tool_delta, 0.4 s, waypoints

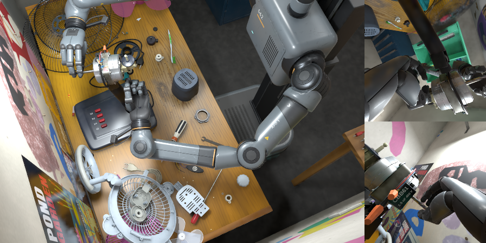R -284 989 566, 3 61 -79, -3 -79 -61, 20, tips 17 29 124, 25 65 125, 6 65 125, -13 41 67. L -136 1022 558, -26 -76 60, -15 -58 -80, 4, tips 17 -31 108, 25 -61 109, 6 -44 75, -13 -40 67. Base. Camera 1384, 3 93 38, 100 -4 0

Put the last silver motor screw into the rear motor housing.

R499499501500500500499t500500500i500500500m500500500r500500500 L500500500500500500501t500500500i500499501m500500500r500500500 B500500500
